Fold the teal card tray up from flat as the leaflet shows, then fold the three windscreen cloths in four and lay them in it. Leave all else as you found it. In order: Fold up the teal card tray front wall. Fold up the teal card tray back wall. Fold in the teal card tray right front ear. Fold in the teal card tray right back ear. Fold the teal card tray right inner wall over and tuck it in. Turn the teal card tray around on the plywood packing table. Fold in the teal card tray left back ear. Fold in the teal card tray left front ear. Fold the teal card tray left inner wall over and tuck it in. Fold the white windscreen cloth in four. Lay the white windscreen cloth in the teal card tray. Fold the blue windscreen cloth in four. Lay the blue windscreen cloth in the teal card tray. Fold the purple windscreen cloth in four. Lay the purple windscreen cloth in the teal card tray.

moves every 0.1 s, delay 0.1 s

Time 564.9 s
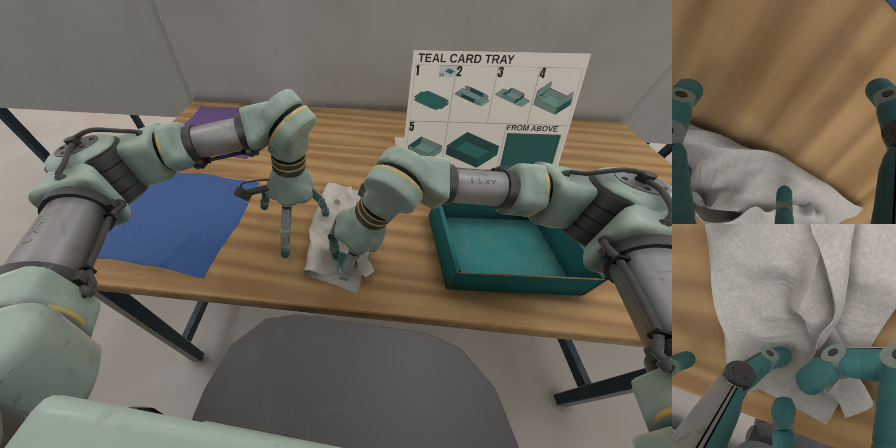C549 R500612329464593511575535444010t500499647i517509608m483509609e590559310 L475608347492600501414492550142t500582646i571459647m429459647e413558326 E509549

R500500499501498501500 L511500489501480499500e506503502
R500500499501498501500 L512501489501480499500
R500499499501498501500 L512501490501480499500
Rt500500501 L512501491502479498500
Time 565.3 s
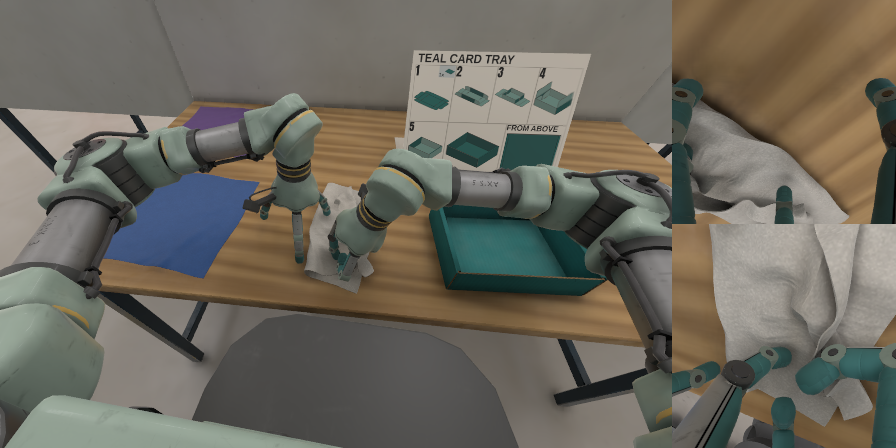C549 R500613329463592511576537446010t500499647i517509608m483509609e591560309 L478609344493600500405493531142t500582646i571459647m429459647e416560327 E509549

R500499499501498500500 L511502492502479498500e508506502
R500499499501498500500 L508502494502480498500e505504501
L505504496501485499500e504502501
L503505497500490499500
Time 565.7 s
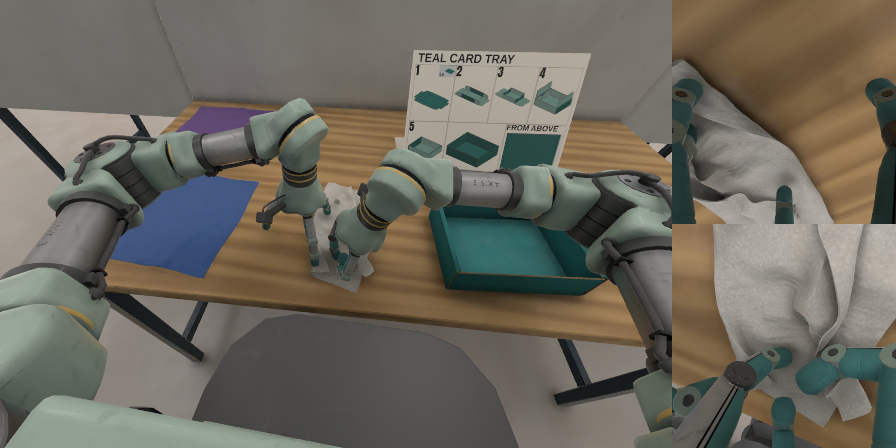C549 R500612329463592512577537448010t500500647i517509608m483509609e591560309 L481610343494600501401494510142t500582646i571459647m429459647e417561327 E509549

Rt500499500 L501508498
L501510499
Rt500500499 L500510499
L500508499i500501500
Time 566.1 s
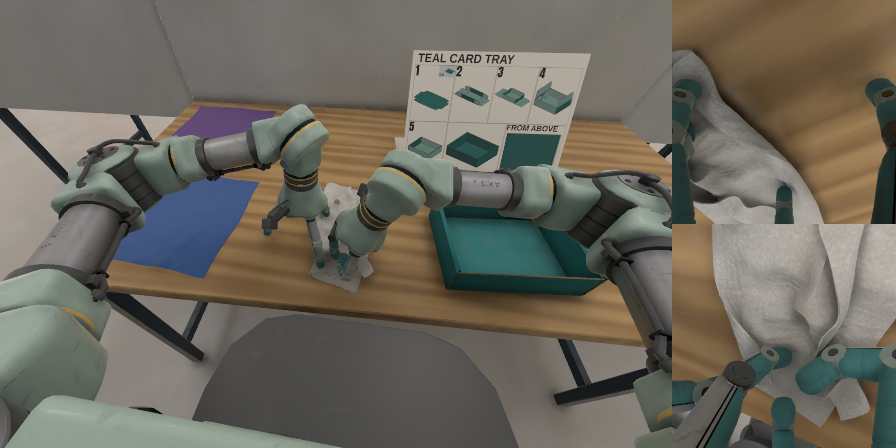C549 R500612329463592512577537448010t500499647i517509608m483509609e591560309 L482612343495600500400495506142t500582646i572458646m429459647e417563327 E509549

hold
Li499501501
hold
Lm501500500
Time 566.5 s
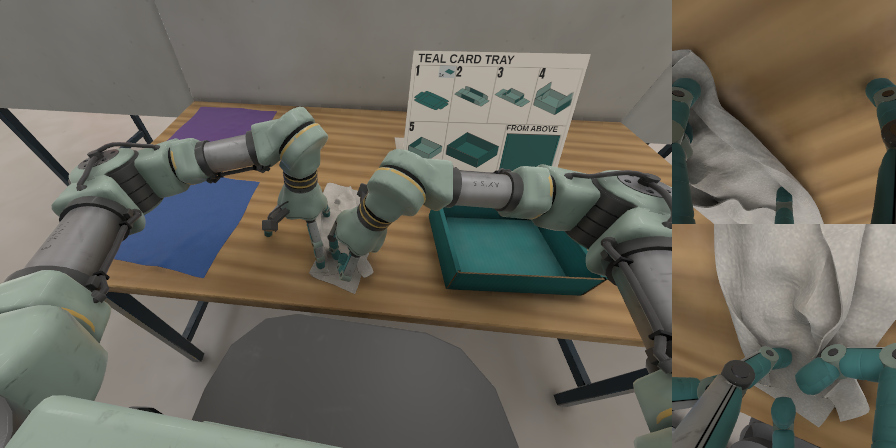C549 R500613329463592512577537448010t500500646i517509608m483509609e591560310 L482613343496600500400496506142t500582646i572458646m429459647e417564327 E509549

hold
Li498502501
Rt500501501
R502499499500499499500
R503498499500498497500 Li497502501
R506498498499497494500
R508498497499496491500 Li497502502
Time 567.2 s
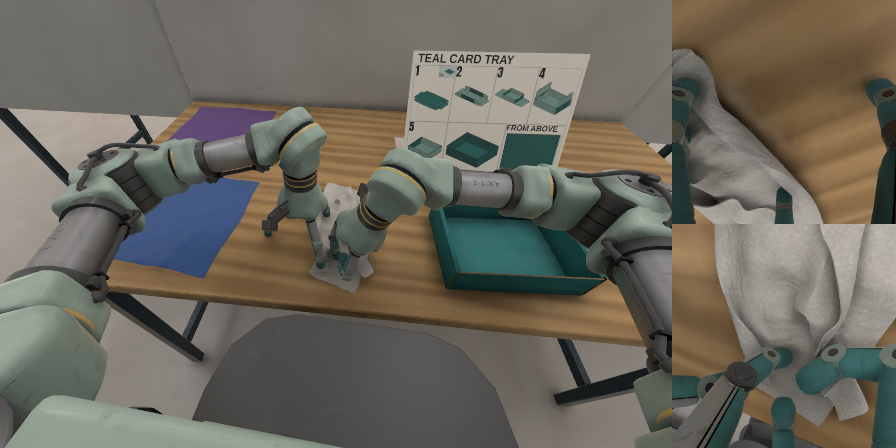C549 R501612329464593511578536449010t500500648i517509608m483509609e590559310 L482613343497600500400497506142t500582646i572459646m428459646e416564327 E509549

R510498497498496489500t500501499
R510498497498496488500 Lm502500500
R511498496497497488500 Li496502502m502500501
R511498495497498489500t500500499
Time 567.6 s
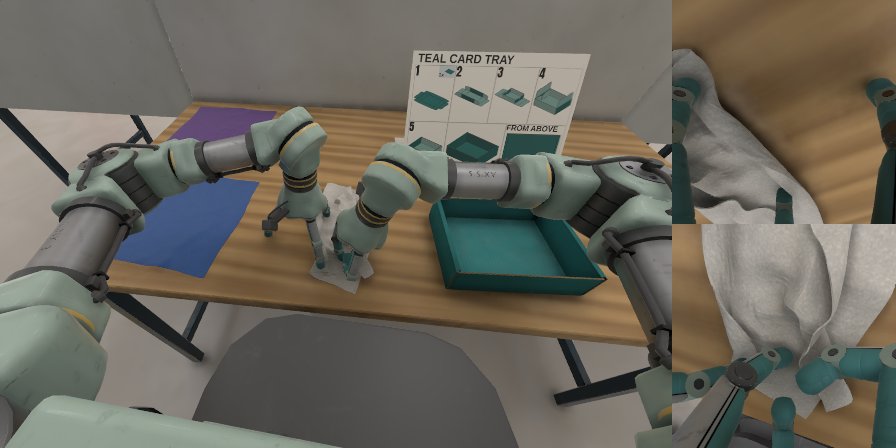C549 R504612328474596508583527452010t500501647i517509608m483509609e588553311 L482613343497600500400497506142t500582646i572459646m429459646e416564327 E509549

R511498495497498489500
R512499495497498489500t500499500 Li496503502
R512499495497498489500
R512499495497498490500 Li495503502
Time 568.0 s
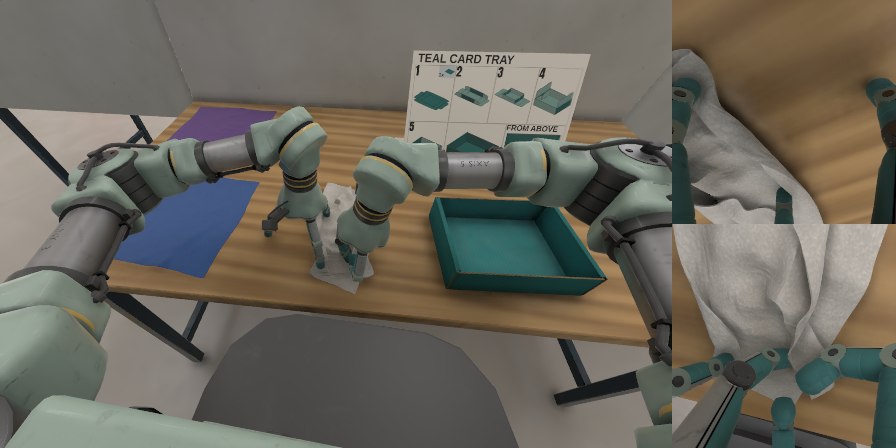C549 R507612327485599505587515453010t500500646i517509608m483509609e585548313 L482613343497600500400497506142t500582646i572459646m428459646e416564327 E509549

R512499494497499492500
R512499494498500494500 Lm502500501
R513500493499500496500 Lm503500501
R514500493499500497500
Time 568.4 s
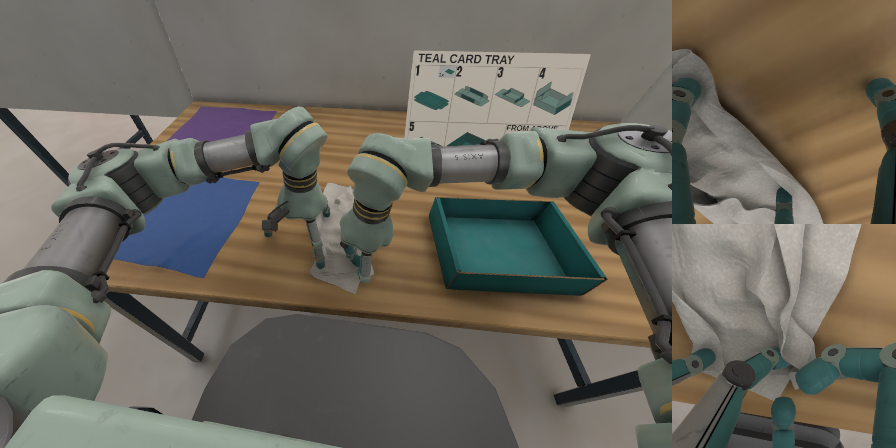C549 R511612325493600502588507454010t500500647i517509608m483509609e584545313 L482613343497600500400497505142t500582646i572459646m428459646e416564327 E509549

R514499493
R514499493499500498500 Li494503503
R514500493499500498500t500501500
R514500493
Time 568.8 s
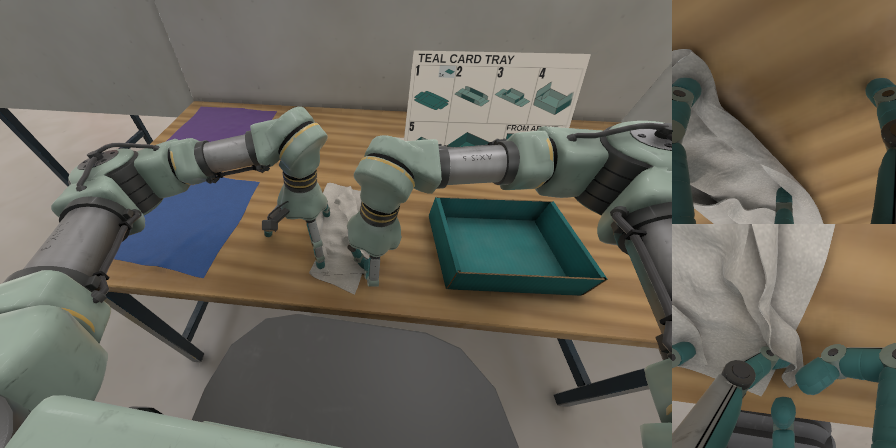C549 R515612324496600501588504454010t500500647i517509608m483509609e587545312 L482613343497600500400497505142t500582646i572459646m429459646e416564327 E509549

R514500492499500498500
R514500492500500498500
R514499493500500497500
R513499493
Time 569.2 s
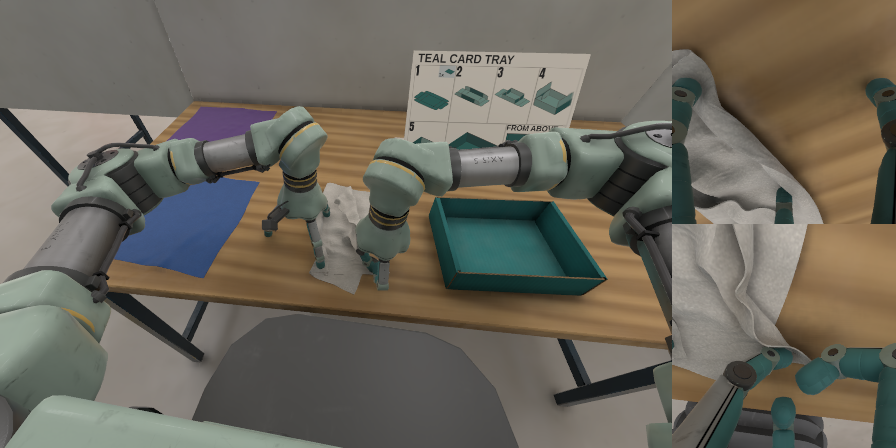C549 R519612321498600501589502454010t500500647i517509608m483509609e590544311 L482613343497600500400497506142t500582646i572459646m429459646e416564327 E509549

R513499494499499498500 Lm504500501
R512497494 Li493504502
R512492494499498499500
R511487495500498500500 Li493504503
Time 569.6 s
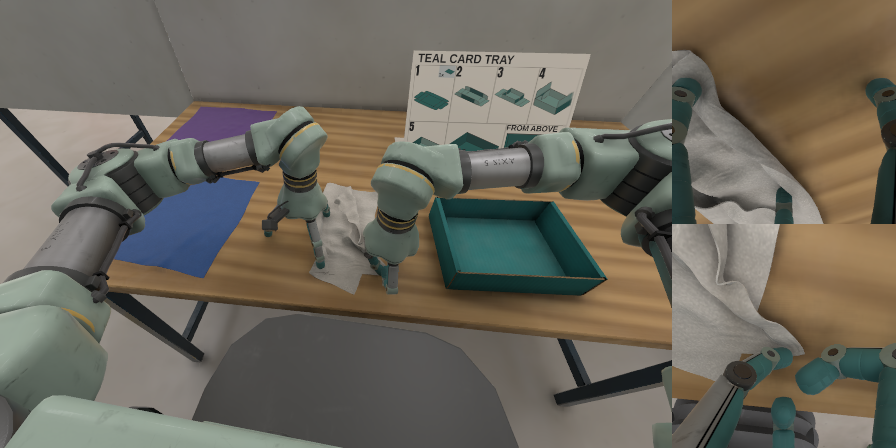C549 R523612320500600500589500454010t500500647i517509608m483509609e592543309 L482613343497600500400497506142t500582646i572459646m429459646e416564327 E509549

R509482496500496500500 Lm504500502
R506480499500495501500 L499504499
R503478503501493503500
R501477509501492504500 Li493504503
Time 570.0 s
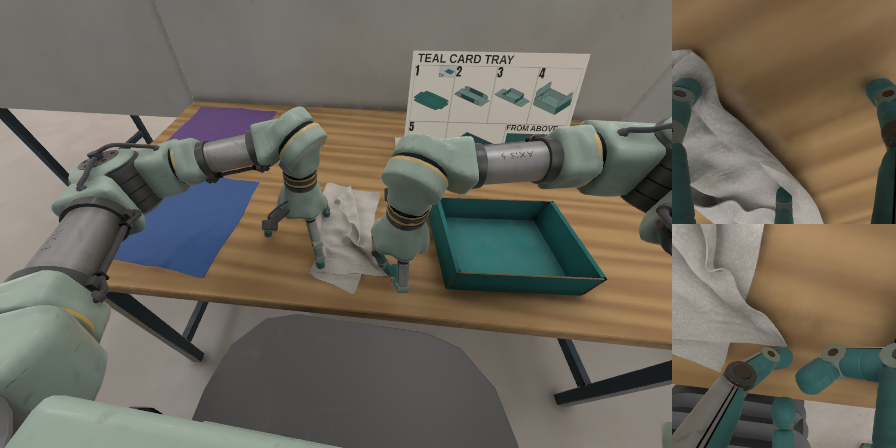C549 R526608319499600500591501458010t500500647i517509608m483509609e595539308 L482613343497600500400497505142t500582646i572459646m429459647e416564327 E509549

R498476516501491506500
R496476520501491506500 Li492504503
R496479520501492505500
R496483516 Lm504501501
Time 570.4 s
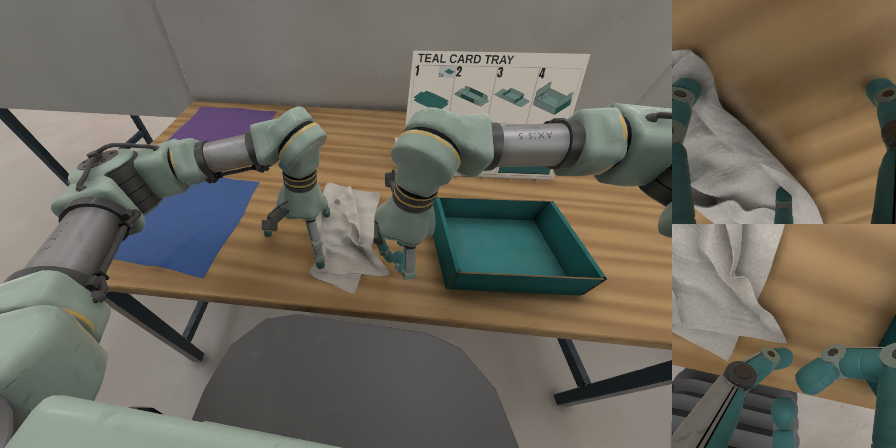C549 R525601324494600501594506466010t500500647i517509608m483509609e596536307 L482613343497600500400497505142t500582646i572459646m429459647e416564327 E509549

R497489510501497502500
hold
R499497501 Lm504501502
hold
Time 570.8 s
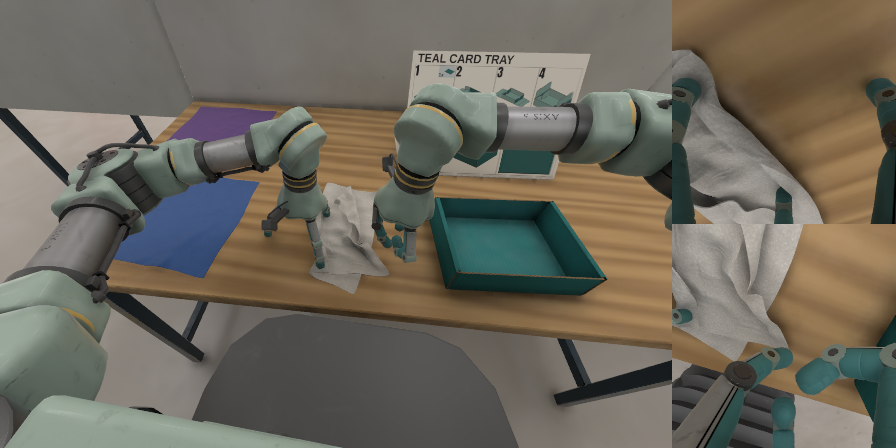C549 R524598327491600501595508470010t500500647i517509608m483509609e596534306 L482613343497600500400497506142t500582646i572459646m429459646e416564327 E509549

hold
R497500501500500501500 Li492505504
R493500503500499502500
R485502507501499505500
R479503510502499507500 Li491505503
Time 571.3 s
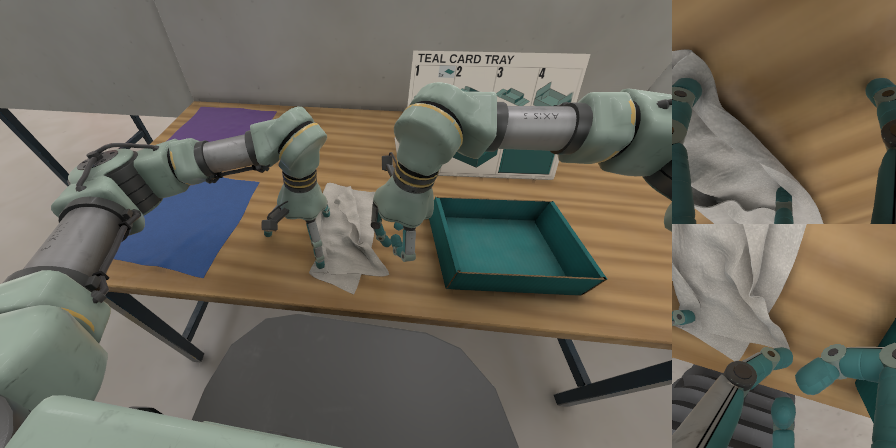C549 R523598328490600501595510470010t500500647i517509608m483509609e595535307 L482612343497600500400497506142t500582646i572459647m429459647e416564327 E509549

R474505512503499509500
R473507513503499510500
R474507514503499510500 Lm504501501
R476509513503499510500
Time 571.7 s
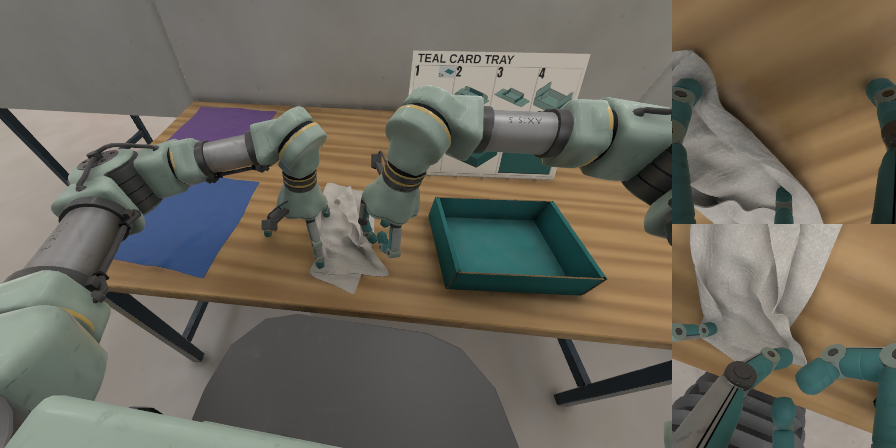C549 R515599331482598503594519471010t500500647i517509608m483509609e593540309 L482612343497600500400497506142t500582646i571459646m429459647e416564327 E509549

R479509512504498510500
R482510511504498511500
R485511509503499510500 Lm504502502
R488513508502499509500
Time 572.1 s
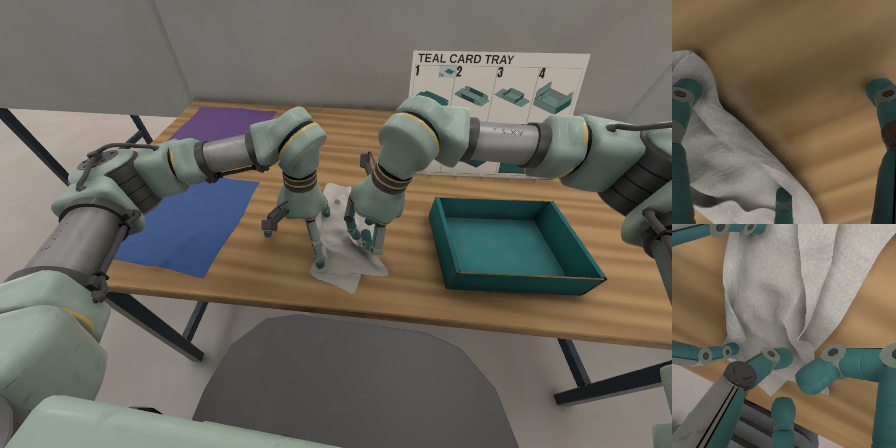C549 R509602335471596506592529474010t500500647i517509608m483509609e592546310 L482613343497600500400497506142t500582646i571459646m429459646e416564327 E509549

R490517507502500507500
R491519506502500505500
R493520505502500504500 Li492505504
R494519505501500504500 Lm505502502
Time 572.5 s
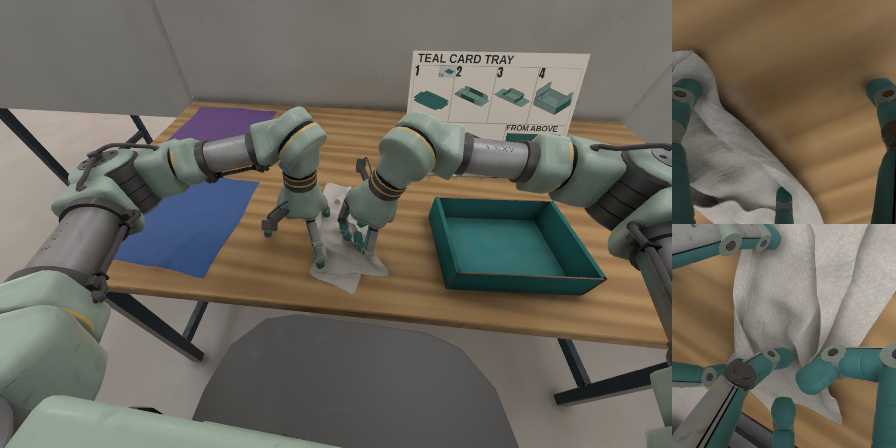C549 R505607338464593508590536475010t500500647i517509608m483509609e592553310 L482613343497600500400497506142t500582646i571459646m429459646e416564327 E509549

R496514505501499503500
R499509505501499501500
R503504505501497497500
R506501506501497494500
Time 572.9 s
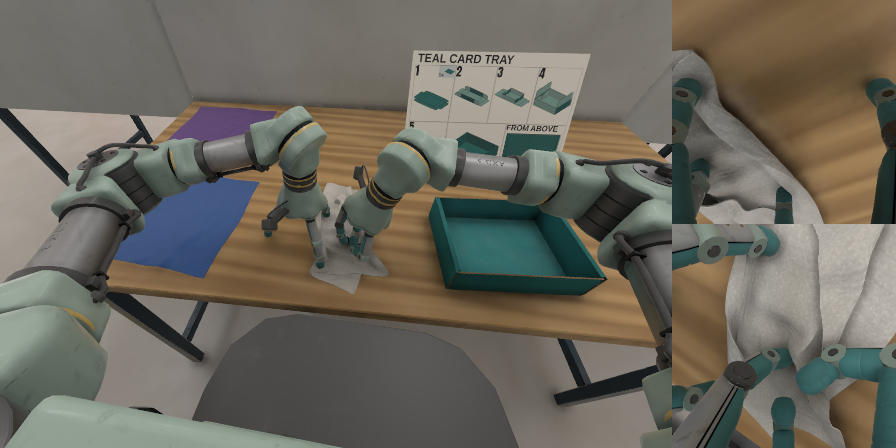C549 R504612339462592509589539476010t500500647i517509608m483509609e592556309 L482612343497600500400497506142t500582646i571459647m429459647e416564327 E509549

R509500506501496492500
R511499506501495492500
R512499506501495492500 Li491504503
R512498507501495491500
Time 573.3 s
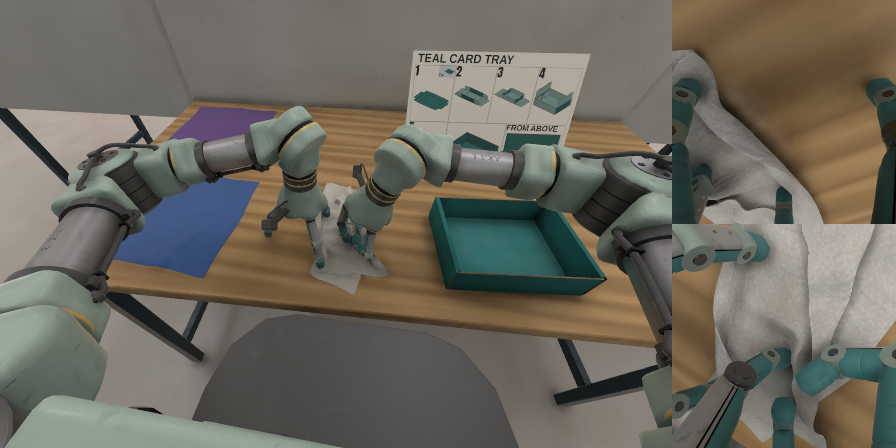C549 R507612341468595508592533480010t500500647i517509608m483509609e590552310 L482612343497600500400497506142t500582646i571459647m429459647e416564327 E509549

R511498508501494492500
R509498508501493492500
R508499509501492493500 Lm505501502
R508499510501492493500
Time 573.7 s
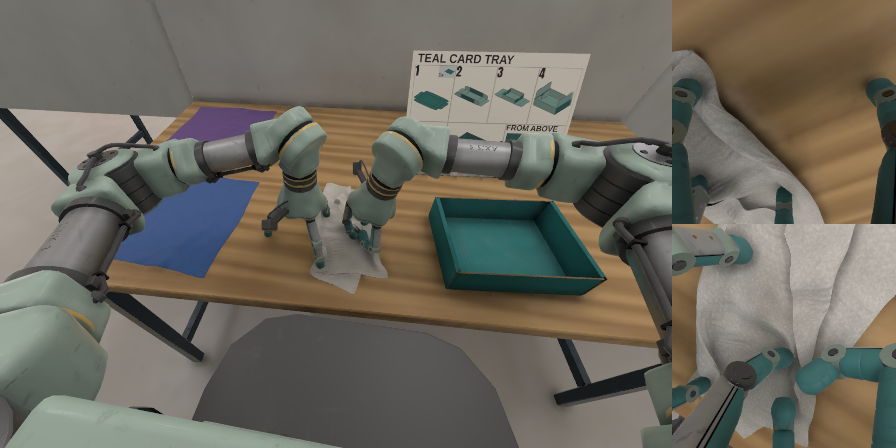C549 R510612344476597507596525486010t500500647i517509608m483509609e588548311 L482613343497600500400497506142t500582646i571459647m429459646e416564327 E509549

R507499511501492494500
R507499511501492494500
R506499511501491494500
R506499512502491494500
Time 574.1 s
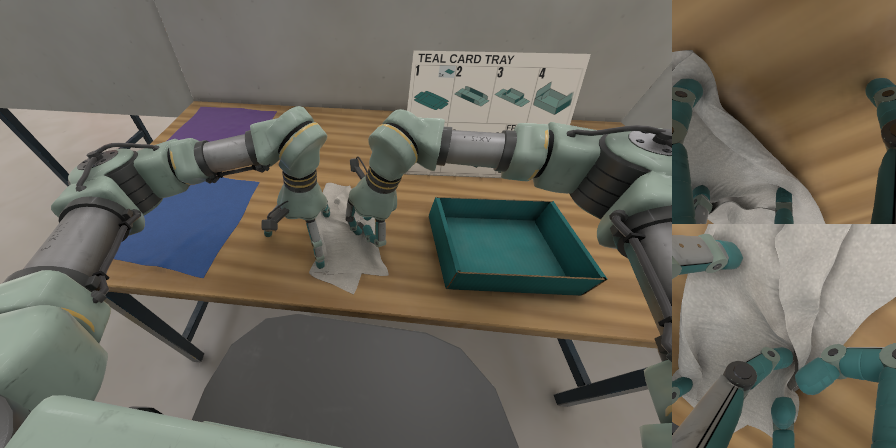C549 R512612347482598506598519495010t500500647i517509608m483509609e585546312 L482613343497600500400497506142t500582646i571459647m429459646e416564327 E509549

R505499512502491494500 Li492505503
R504499512502491494500t500500499 Lm505502502
R504499512501490495500
R503499512501489495500 Li493505503
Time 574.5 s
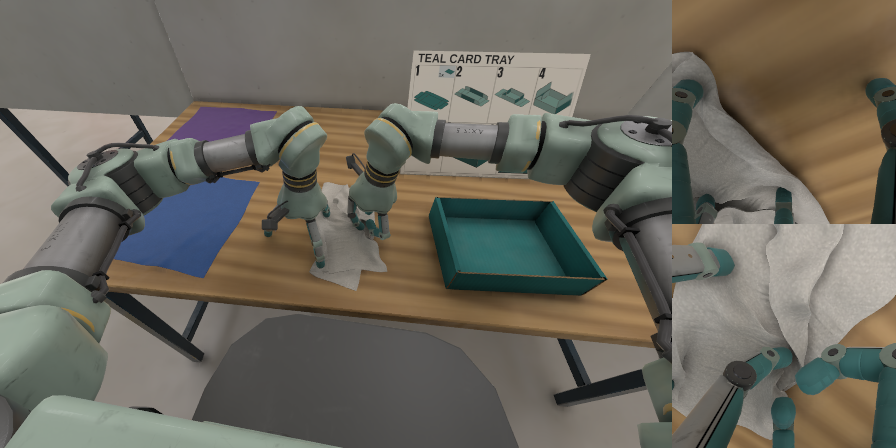C549 R514612351487599506599513504010t500500647i517509608m483509609e582543313 L482613343497600500400497506142t500582646i570459647m429459647e416564327 E509549

R503499512501488496500
R502499512501488496500
R503499512501488496500
R502499512501488496500 Li493505503
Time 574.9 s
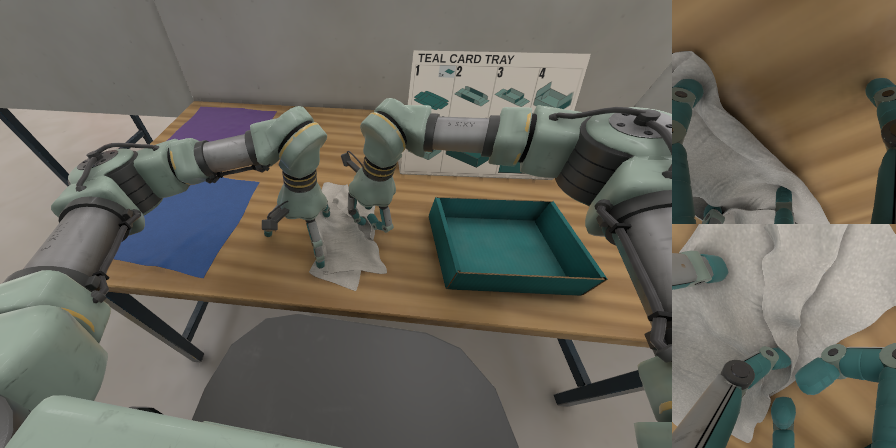C549 R515612354491599506598508517010t500500646i517509608m483509609e579541314 L482612343497600500400497506142t500582646i570459647m429459647e416564327 E509549

R502499512501488496500
R502499512501489496500
R502499512501489496500 Li494505503
R502499511501490496500
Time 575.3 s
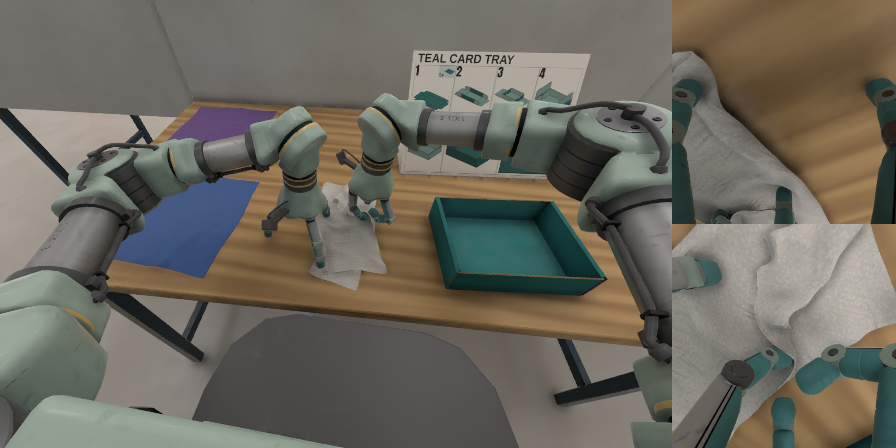C549 R516612358494600506596504529010t500500646i517509608m483509609e575540315 L482612343497600500400497506142t500582646i570459647m429459647e416564326 E509549

R502499509501491497500
R502499507501493498500t500501501
R501499504
hold
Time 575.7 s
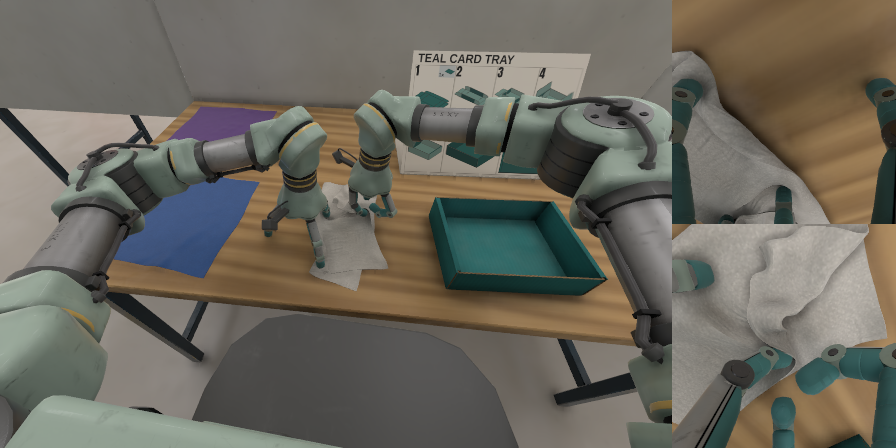C549 R516612361497600506593501537010t500500647i517509608m483509609e573540315 L482612343497600500400497505142t500582646i571459647m429459647e416564326 E509549

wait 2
Lm504502502
Rt500500499 Li494505503
R500499500500499499500
R500499501500497499500
R500499503500493498500
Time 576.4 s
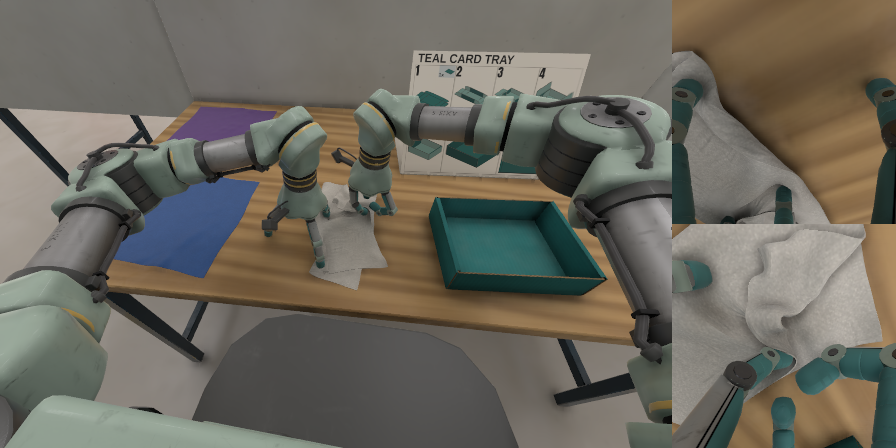C549 R516612362497600506592500539010t500500647i517509608m483509609e572539316 L482612343497600500400497505142t500582646i571459647m429459647e416564327 E509549

R499499506500488498500
R499499508500484497500 Lm504503502
R499499509500481497500 Li495505503
R500499510501480497500
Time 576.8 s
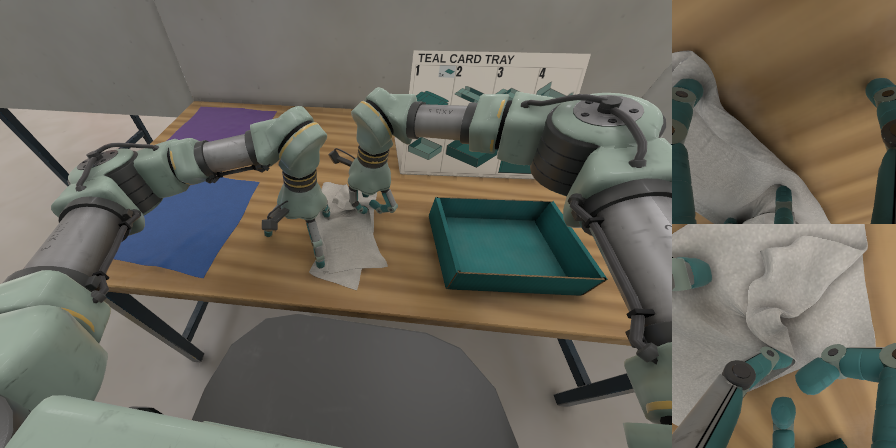C549 R516612364499600506587498549010t500500646i517509608m483509609e569539316 L482612343497600500400497506142t500582646i571459647m429459647e416564326 E509549

R501499510501480497500
R501499511501482497500 Li495505502m503502501
R501499511502485497500
R502499511502488498500
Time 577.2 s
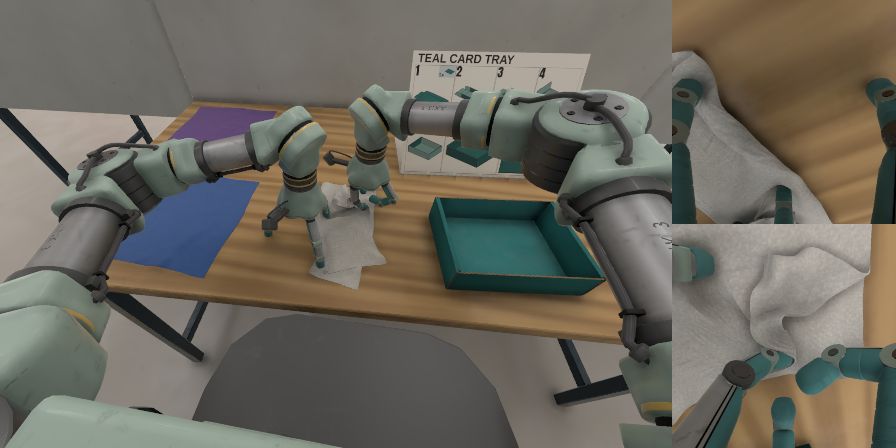C549 R516612367501600507575495566010t500500647i517509608m483509609e566538316 L482612343497600500400497506142t500582646i571459647m429459647e416564326 E509549

R503499510503490499500t500501500
R504499510503491499500
R504499510503492499500
R504499510502492499500
